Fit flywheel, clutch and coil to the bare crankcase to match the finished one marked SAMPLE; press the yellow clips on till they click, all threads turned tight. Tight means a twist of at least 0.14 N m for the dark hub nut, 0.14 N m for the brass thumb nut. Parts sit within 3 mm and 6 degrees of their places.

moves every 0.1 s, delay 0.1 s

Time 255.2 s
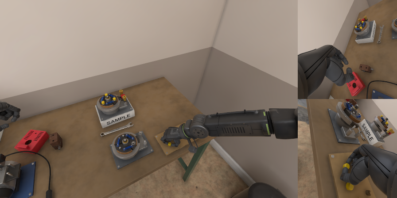C543 R524648332500600500406500535005t515526591i515550593m505536562r492534555l482533550e600562296 L390589317500600500473500404004t515473591i515449591m506464563r492466555l482467550e372559222

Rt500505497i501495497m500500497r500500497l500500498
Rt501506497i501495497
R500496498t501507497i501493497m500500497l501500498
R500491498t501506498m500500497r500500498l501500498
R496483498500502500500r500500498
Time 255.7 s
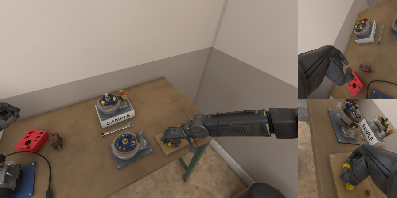C543 R524647332500600500406500535004t515526590i515549592m505537558r492534552l483533547e601562296 L390589317500600500473500404004t515473591i515449591m506464563r492466555l482467550e372559222

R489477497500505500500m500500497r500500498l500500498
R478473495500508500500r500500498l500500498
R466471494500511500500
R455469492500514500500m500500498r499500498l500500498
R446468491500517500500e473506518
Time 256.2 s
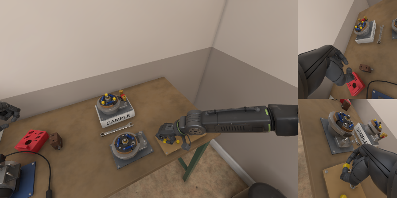C543 R516638331501600500410501544004t515526590i515549592m505537556r492534550l483533545e600560296 L390589317500600500473500404004t515473591i515449591m506464563r492466555l482467550e372559222

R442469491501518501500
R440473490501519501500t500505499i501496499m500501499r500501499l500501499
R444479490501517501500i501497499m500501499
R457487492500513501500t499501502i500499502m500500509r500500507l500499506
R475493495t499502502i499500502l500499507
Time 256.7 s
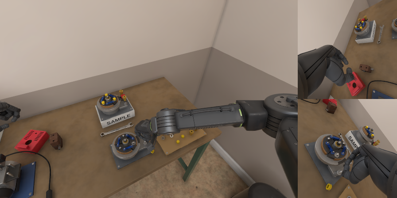C543 R492627327501600500424501565000t515533589i517542589m506537554r492534548l482534543e585564305 L390589317500600500473500404004t515473591i515449591m506464563r492466555l482467550e372559222

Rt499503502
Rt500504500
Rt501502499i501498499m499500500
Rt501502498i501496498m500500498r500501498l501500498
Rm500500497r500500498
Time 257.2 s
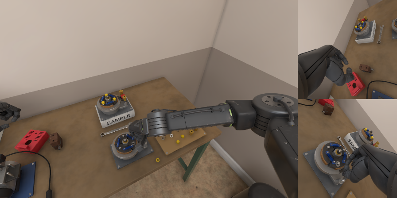C543 R488626326500600499427500568000t515534591i516544592m505537562r492534555l482533550e579566307 L390589317500600500473500404004t515473591i515449591m506464563r492466555l482467550e372559222

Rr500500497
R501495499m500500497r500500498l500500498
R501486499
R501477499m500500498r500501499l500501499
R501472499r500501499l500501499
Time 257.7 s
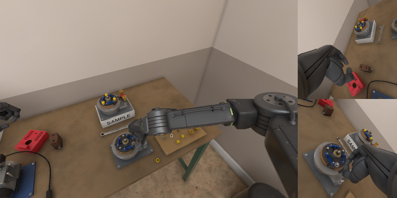C543 R488623326500600500427500568000t515533590i516542591m505537558r492534552l482533547e580565307 L390589317500600500473500404004t515473591i515449591m506464563r492466555l482467550e372559222

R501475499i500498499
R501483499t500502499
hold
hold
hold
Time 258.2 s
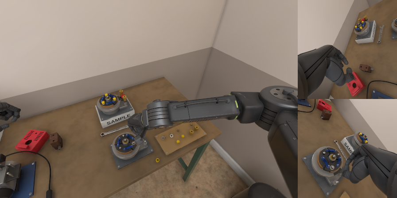C543 R488616326500600500427500568000t514533590i516542591m505537557r492535551l482534546e580560307 L390589317500600500473500404004t515473591i515449591m506464563r492466555l482467550e372559222

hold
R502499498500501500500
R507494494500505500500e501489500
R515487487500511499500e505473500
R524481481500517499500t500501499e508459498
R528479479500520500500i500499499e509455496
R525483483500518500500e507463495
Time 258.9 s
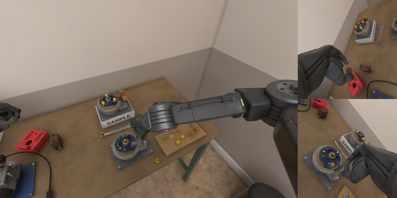C543 R492613323500600500434501575000t514533590i516542591m505537557r492535551l482534546e582554307 L390590317500600500473500404004t515473591i515449591m506464563r492466555l482467550e372559222

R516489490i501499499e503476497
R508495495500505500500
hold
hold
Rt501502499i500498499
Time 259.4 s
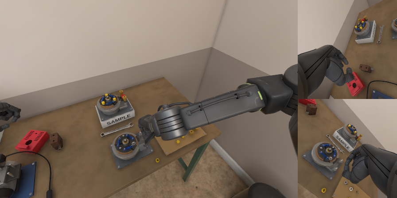C543 R498609319500600500447500585000t515533590i517542591m505537557r492535551l482534546e584544306 L390590317500600500473500404004t515473591i515449591m506464563r492466555l482467550e372559222

hold
R502503498501499498500t501501499i500499499
R503510497504496494500t500496500i499505500m500500502r500500501l500500501
R505519494507493490500t499490501i498513501m500500504r500500502
R507528492511490486500t499488502i498515501m500500505l500500501
R509535490514488482500i498510500r500500502l500500501
R511543488517485479500t500496500l500500501e468516511
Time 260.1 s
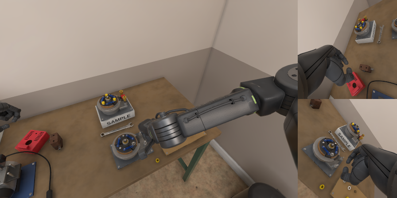C543 R500614318509599507441500581007t514525591i515553592m505537561r492535553l482534547e581546307 L390590317500600500473500404004t515473591i515449591m506464563r492466555l482467550e372559222

R512547486520484478500t500499499r500500502l500500501e463519512
R512549484521483478500l500500501e449513512
R511547484521483480500e416487510
R510539489518486484500r500499501e397472502
R508523496513491490500l501499501e418472497
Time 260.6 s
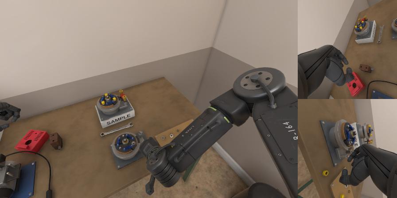C543 R505635313534585541423500563013t514521591i514558591m505537563r492535555l482534549e552547312 L390589317500600500473500404004t515473591i515449591m506464563r492466555l482467550e372559222

R505510500506496495500
hold
R503500500500500499500
hold
hold
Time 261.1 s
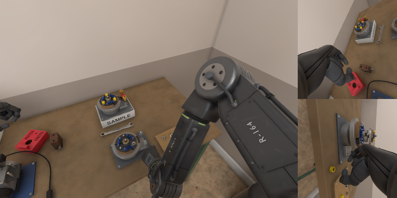C543 R507639313537579550419500559013t514521591i514558591m505537563r492534556l482533550e542544311 L390589317500600500473500404004t515473591i515449591m506464563r492466555l482467550e372559223

hold
hold
hold
R501499499e502500500 L502498499e500503502
Re503500499 Le500507503
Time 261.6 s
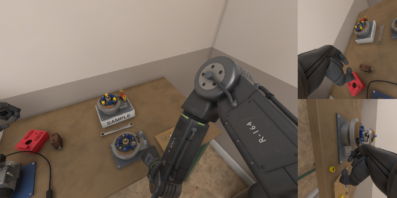C543 R507639313537578550419501559013t514521591i514558591m505537563r492534556l482533550e542543311 L390589317501600500473500404004t515473591i515449591m506464563r492466555l482467550e372559223

R501499499e504500499 L501498499e499512504
Re504500498 Le499516505
Re505500497 Le499518506
Re506501496 Le499519506
Re507502496 Le499518507
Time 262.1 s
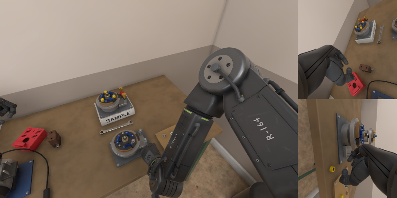C543 R507632313537579550419501559013t514521591i514558591m505537563r492534556l482533550e544537310 L390582317500600500473500404004t515473591i515449591m506464563r492466555l482467550e372559224

Re506502496 L501499499e499517506
R501500499e505501496 Le499514505
L501500499
hold
hold
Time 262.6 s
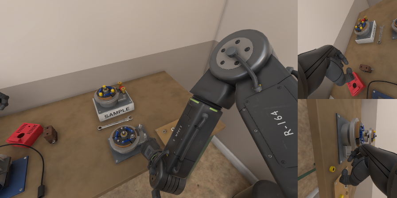C543 R507624313537579550419501559013t514521591i514558591m505537563r492534556l482533550e546530309 L390575317501600500473500404004t515473591i515449591m506464563r492466555l482467550e372556226

hold
R501500498501499500500
R502501497504498498500e482496496
R504501495506496496500e469491492
R504500495507496495500e458487487
R503500496506496496500e461488486
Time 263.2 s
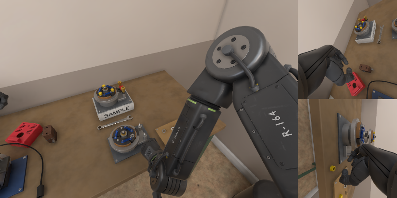C543 R507624313537576553418500557013t514521591i514558591m505537563r492534556l482533550e541528308 L390574317500600500473500404004t515473591i515449591m506464563r492466555l482467550e372556226

R502502498
R501503499
hold
hold
hold
